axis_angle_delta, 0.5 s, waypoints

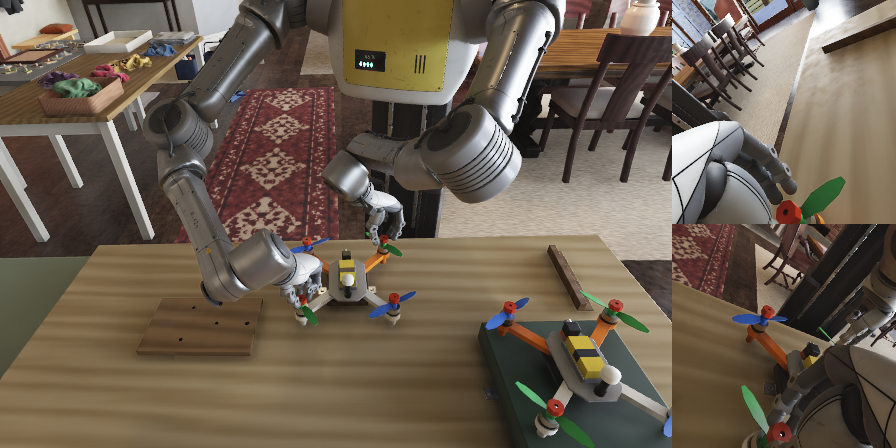R 459 -86 903, 0 0 -100, -99 11 0, 12, tips 16 37 134, 27 64 135, 6 66 135, -11 46 60. L 203 21 904, 1 0 -100, 83 -56 1, 32, tips 15 -27 134, 26 -75 135, 7 -75 135, -11 -43 68. Base. Camera 976 220 1532, -74 -31 -59, -37 93 -3

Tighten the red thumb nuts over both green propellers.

right position: 0.0 0.1 0.0; rotation: 0.34 -0.45 -0.83 0.3; gripper: 0.0; thumb: 0.0 2.4 -0.9; index: -0.3 -1.2 -0.4; middle: 0.0 -1.3 -0.5; ring: 0.0 0.1 0.0
left position: 0.0 0.1 0.0; rotation: 0.00 0.01 1.00 62.1; gripper: 3.1; thumb: 0.0 0.0 0.0; index: 0.0 0.0 0.0; middle: 0.0 0.1 0.0; ring: 0.0 0.0 0.3
base: -0.1 0.0 0.0
